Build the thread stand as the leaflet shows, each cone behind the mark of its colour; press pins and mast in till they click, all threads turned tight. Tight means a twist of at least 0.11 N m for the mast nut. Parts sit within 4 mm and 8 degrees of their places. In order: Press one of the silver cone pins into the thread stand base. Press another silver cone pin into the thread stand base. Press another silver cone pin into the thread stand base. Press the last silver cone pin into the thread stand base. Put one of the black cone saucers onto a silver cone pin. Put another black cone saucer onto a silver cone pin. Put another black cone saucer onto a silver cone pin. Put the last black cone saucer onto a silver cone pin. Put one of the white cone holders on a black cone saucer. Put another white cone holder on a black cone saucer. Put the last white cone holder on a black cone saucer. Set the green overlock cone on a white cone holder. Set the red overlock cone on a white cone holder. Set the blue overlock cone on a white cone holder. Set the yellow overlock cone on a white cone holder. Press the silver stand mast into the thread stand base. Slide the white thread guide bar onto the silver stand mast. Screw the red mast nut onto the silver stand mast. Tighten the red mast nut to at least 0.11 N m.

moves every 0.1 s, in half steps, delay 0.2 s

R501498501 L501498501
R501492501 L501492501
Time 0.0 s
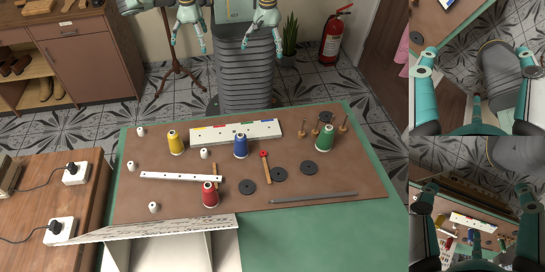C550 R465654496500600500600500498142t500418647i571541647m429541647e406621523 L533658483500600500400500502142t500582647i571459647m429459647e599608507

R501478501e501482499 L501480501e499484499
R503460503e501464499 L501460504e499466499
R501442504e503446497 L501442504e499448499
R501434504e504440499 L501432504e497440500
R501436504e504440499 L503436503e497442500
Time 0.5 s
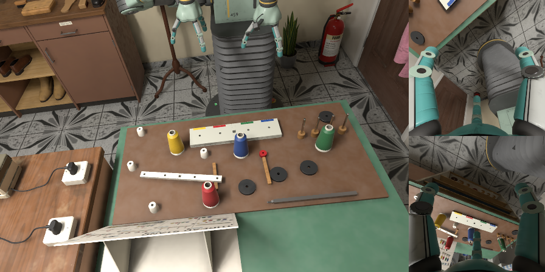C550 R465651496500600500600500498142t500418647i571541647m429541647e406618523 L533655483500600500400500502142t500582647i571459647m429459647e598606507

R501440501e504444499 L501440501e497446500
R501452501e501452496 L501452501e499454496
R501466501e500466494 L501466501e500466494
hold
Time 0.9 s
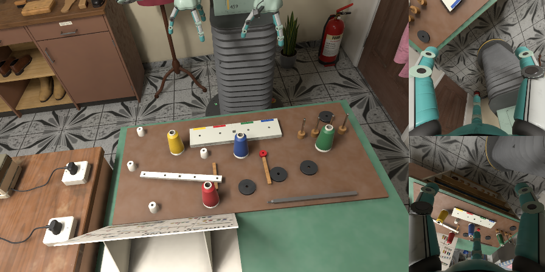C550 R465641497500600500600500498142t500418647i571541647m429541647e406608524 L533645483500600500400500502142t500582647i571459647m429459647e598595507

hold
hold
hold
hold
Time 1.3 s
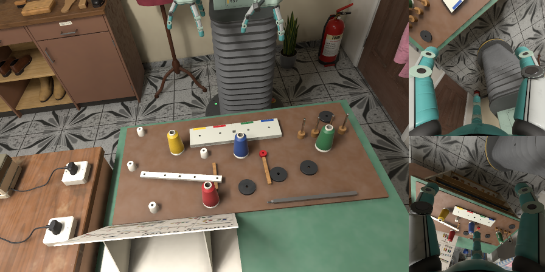C550 R465637496500600500600500498142t500418647i571541647m429541647e406604523 L533641483500600500400500502142t500582647i571459647m429459647e599591506

hold
B502499500
B507497501
B515495503
B523492504
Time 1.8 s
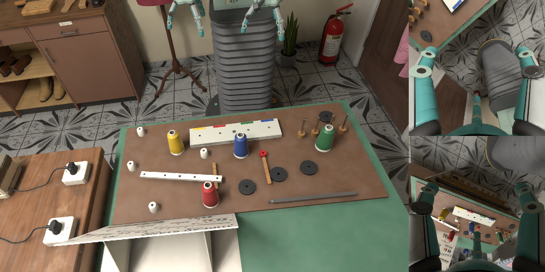C550 R465637496500600500600500498142t500418647i571541647m429541647e406604523 L533641483500600500400500502142t500582647i571459647m429459647e599591506

B531489505
B537486506
B543485507
B548483508
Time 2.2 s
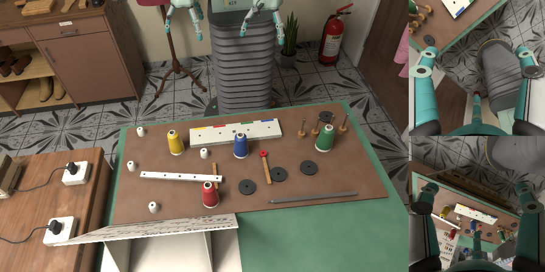C550 R463637488500600500600500499142t500418647i571541647m429541647e404604514 L531641475500600500400500502142t500582647i571459647m429459647e596591499

B553482509
B555481509
B557480509
B558479509
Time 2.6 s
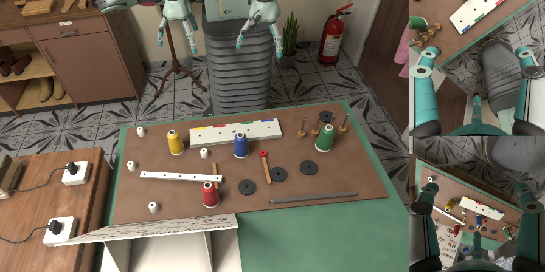C550 R458637468500600500600500501142t500418647i571541647m429541647e398604493 L526641457500600500400500499142t500582647i571459647m429459647e591591482

B558480510
B555481509
B552482509
B549482508
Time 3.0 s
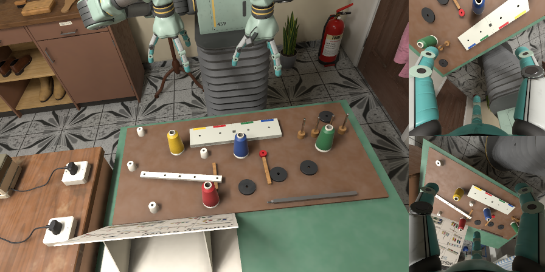C550 R453637444500600500600500504142t500418647i571541647m429541647e393604467 L521641434500600500400500497142t500582647i571459647m429459647e586591462

B544484507
L501498504 B538486506
B531489505
B524492504
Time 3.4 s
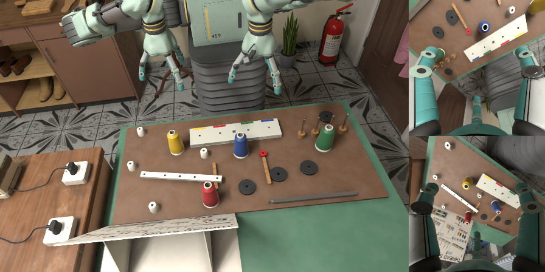C550 R449637423500600500600500506142t500418647i571541647m429541647e388604445 L518641415500600500400500494142t500582647i571459647m429459647e582591444

B516494503
B509497502
hold
hold
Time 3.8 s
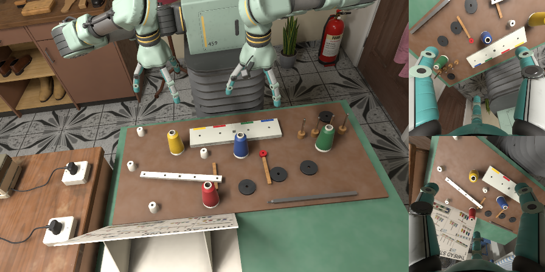C550 R447637411500600500600500507142t500418647i571541647m429541647e386604433 L516641404500600500400500493142t500582647i571459647m429459647e580591434

hold
hold
hold
L518508504500496500500t500494500i495503500m505503500
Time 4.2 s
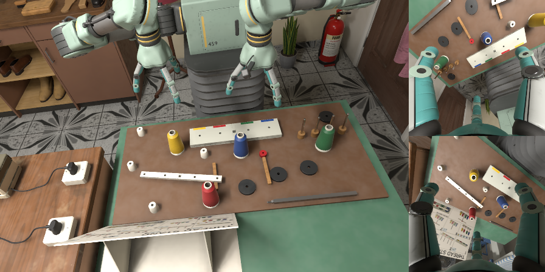C550 R447637412500600500600500508142t500418647i571541647m429541647e386604432 L516640404500600500400500493142t500582647i571459647m429459647e579591434

L540518511500490500500t500488500i489506500m511506500
L571534519500482500500t500489500i490506500m510506500
L594546525500478500500t500491500i491505500m509505500
L608556528500474500500t500494500i490506500m510506500
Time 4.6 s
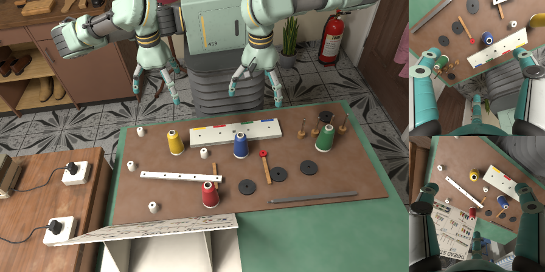C550 R447637411500600500600500507142t500418647i571541647m429541647e386604432 L518642404500600500400500491135t500576647i565462647m435462647e582592434

L612560529500472500500t500495500i490506500m510506500
L613560527500470500500t500495500i491505500m509505500
L612560529500472500500t500493500i490506500m510506500
L612560526500472500500t500492500i490506500m510506500
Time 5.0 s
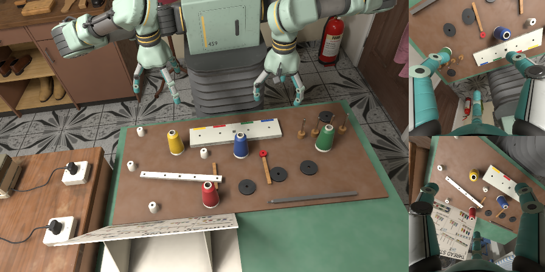C550 R447637411500600500600500507142t500418647i571541647m429541647e386604432 L535651408500600500403500477109t500565647i553470647m447470647e597599440

L612560529500472500500t500492500i490506500m510506500
L613560527500472500500t500491500i490506500m510506500
L612560529500472500500t500491500i490506500m511506500
L611560527501472499500t500492500i489506500m511506500
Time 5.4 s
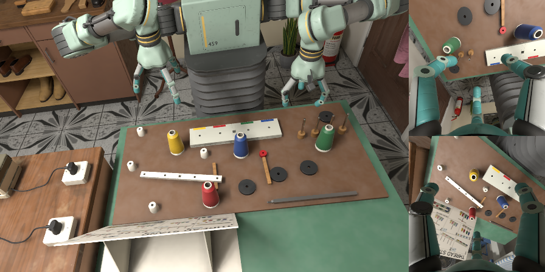C550 R447637411500600500600500507142t500418647i571541647m429541647e386604432 L554662412500600500408500461085t500556647i541476647m459476647e613607450

L611560527501472499500t500489500i489506500m511506500
L611558527501470499500t500488500i489506500m511507500
L611558527500472500500t500488500i489507500m511507500
L603556526499478499500t500487500i495503500m505503500
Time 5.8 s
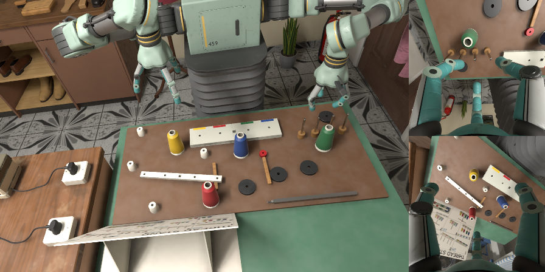C550 R448637411500600500600500507142t500418647i571541647m429541647e386604432 L573672416500600500416500446058t500545647i529483647m471483647e625616464

L595550523499486499500t500487499i494503499m506503499
L571538519t500487499
L550524512t500497498i493504497m507504497
Lt500490496i483510492m517510492
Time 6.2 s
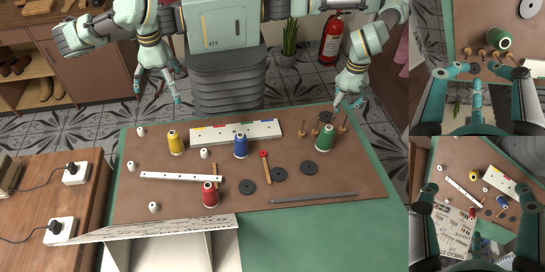C550 R448637411500600500600500507142t500418647i571541647m429541647e386604432 L592682420499600500424500435033t500528647i520489647m480489647e633623477

L506502503t500499500i499501500m501501500
R497498503 Lt500492498i494504497m507504497
L496496501t500502502i508495504m491495504
Lt500500501i500500501m499499500
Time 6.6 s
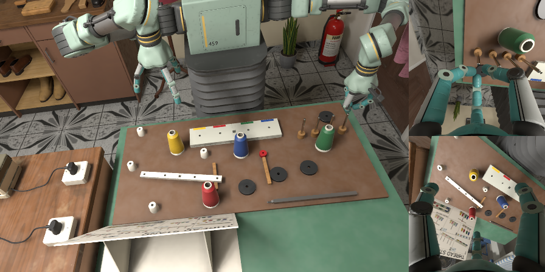C550 R448637411500600500600500507142t500418647i571541647m429541647e386604432 L598686422500600500425500434009t500518644i508495642m492496643e635625482

Lt500502502i507496503m493496503
hold
hold
hold
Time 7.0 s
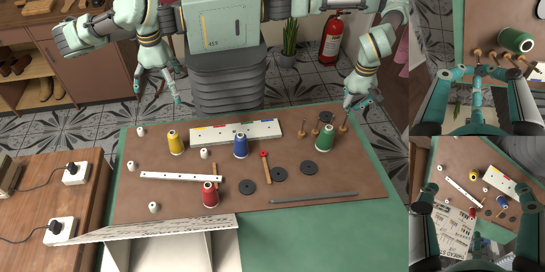C550 R448637411500600500600500507142t500418647i571541647m429541647e386604432 L598686421500600500425500434016t500519646i512493645m488493645e635625482

hold
L496494504
hold
hold
hold
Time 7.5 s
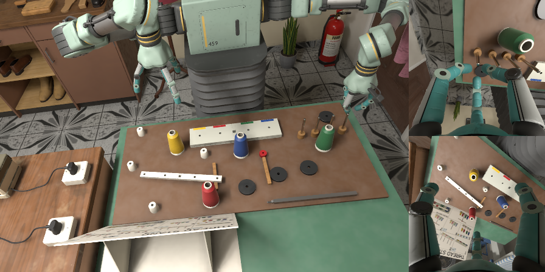C550 R448637411500600500600500507142t500418647i571541647m429541647e386604432 L598686421500600500425500434021t500519646i516490646m484491646e635625482

hold
L499516499t500499500i499501500m501501500
L497536497t500496499i494503498m506503498
L496560496t500499500i499501500m501500500
L497568497t500497499i496503498m505502498
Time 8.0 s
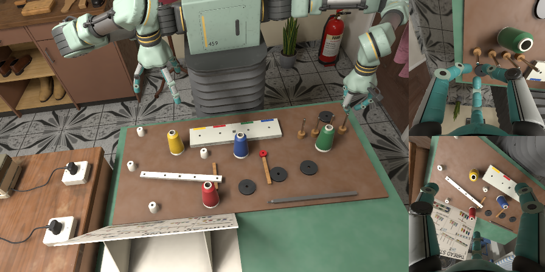C550 R448637411500600500600500507142t500418647i571541647m429541647e386604432 L597686422500600500425500434021t500519646i516491646m484491646e635625482

L497562500t500499500i500500501m501500500
L499546501t500498501i499501501m501501501
L497526503t500497501i498501502m501501502
L499512501t500496501i497502501m502502501
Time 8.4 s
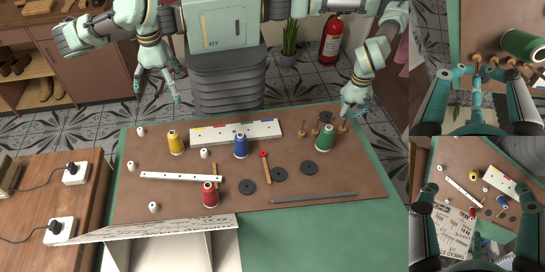C550 R448637411500600500600500507142t500418647i571541647m429541647e386604432 L597697421500600500425500434013t500516646i513493645m489493645e634629480

Lt500495500i496502500m504502500
Lt500495500i495503500m505503500
Lt500495500i495503500
Lt500498499i497502498m503502498
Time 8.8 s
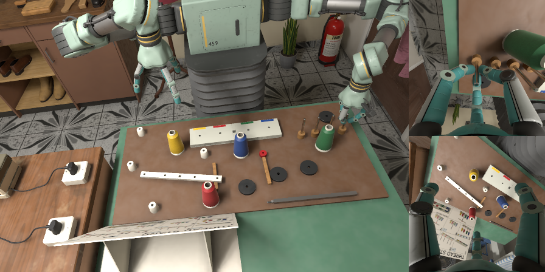C550 R448637411500600500600500507142t500418647i571541647m429541647e386604432 L597701421500600500425500434007t500511647i511494647m490494647e634630480

Lt500495497i493504495m507504495
Lt500492494i489506492m511506492
Lt500491495
L497494503m510506494
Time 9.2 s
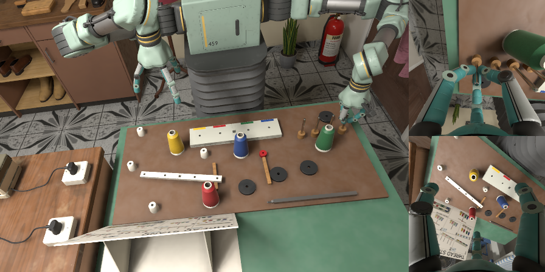C550 R448637411500600500600500507142t500418647i571541647m429541647e386604432 L597701421500600500425500434004t500510647i509495647m491495647e634630480

L497478503t500492496
L497456503
L499426501
L499402501500496500500
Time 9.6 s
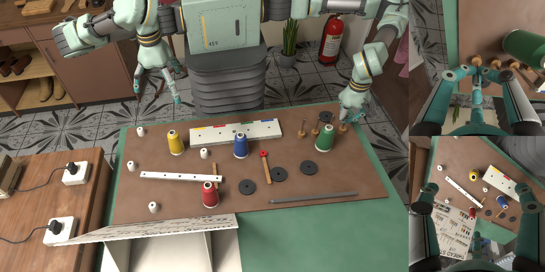C550 R448637411500600500600500507142t500418647i571541647m429541647e386604432 L597700421500600500425500434003t500509646i509496646m492495646e634630480

L492380503500484500500
L479368504501470499500e491446489
L448374507501460499500
L418392512501454499500
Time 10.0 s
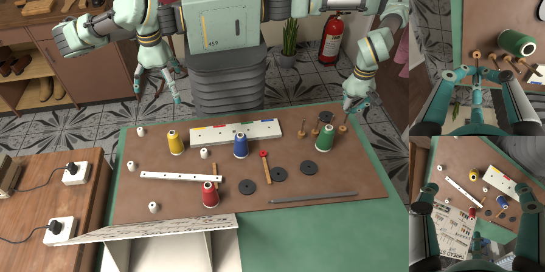C550 R448637411500600500600500507142t500418647i571541647m429541647e386604432 L597686421500600500426500432003t500509646i509496646m492495646e634626481

L388426516500452500500
L370458518500450500500
L362492521500452500500
L359516521501452501500
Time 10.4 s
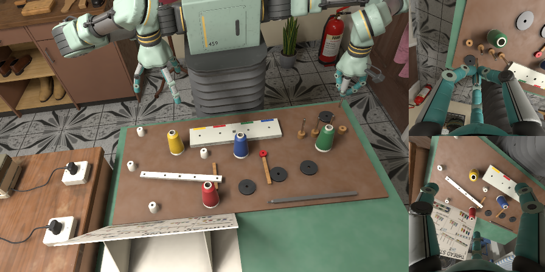C550 R448637411500600500600500507142t500418647i571541647m429541647e386604432 L586667422500600500446500416003t500509646i509496646m492495646e631617475

L362534521501450501500
L364546518501450501500
L369558519500450500500
L374566519499452501500
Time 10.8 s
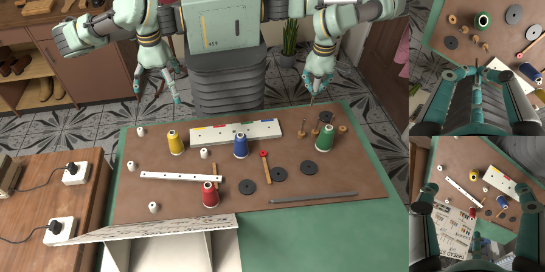C550 R448637411500600500600500507142t500418647i571541647m429541647e386604432 L562668425500600500471500404003t500509646i509496646m492495646e623616460

L387572518499458501500
L403572516500468503500
L432562512
L459546507499492501500
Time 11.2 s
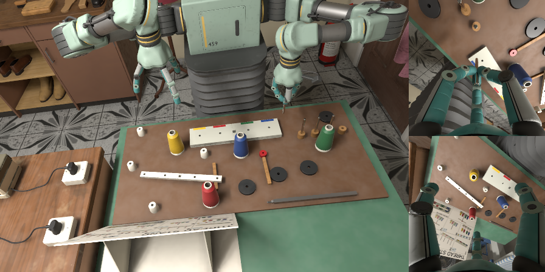C550 R447637411500600500600500507142t500418647i571541647m429541647e386604432 L541679428501600500499500400003t500509646i509496646m492495646e609623441

L484524504
hold
hold
hold
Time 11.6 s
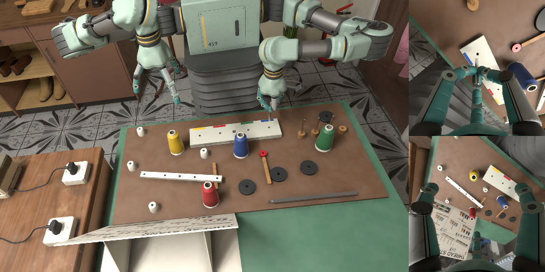C550 R447637411500600500600500507142t500418647i571541647m429541647e386604432 L531688430500600500507500400003t500509646i509496646m492495646e601631434

hold
Li489505494m509507494
L501498501
hold
hold
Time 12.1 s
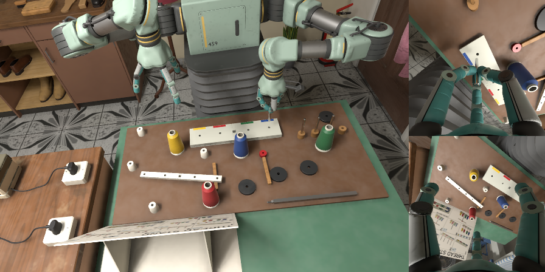C550 R447637411500600500600500507142t500418647i571541647m429541647e386604432 L531689430500600500507500400003t500509646i509496646m492495646e601631434

Lt500487493i483509489m515510490
L501498501t500482489i478512483m521513484
Li477512483
hold
L500498503m522513484
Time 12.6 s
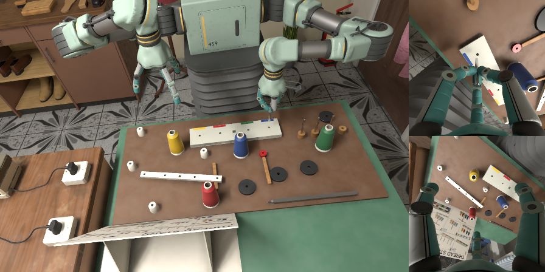C550 R447637411500600500600500507142t500418647i571541647m429541647e386604432 L531689430500600500507500400002t500509646i508496646m492496646e601631434

Li478512484
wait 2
L500504500
L500512500
L500526500
L500532500
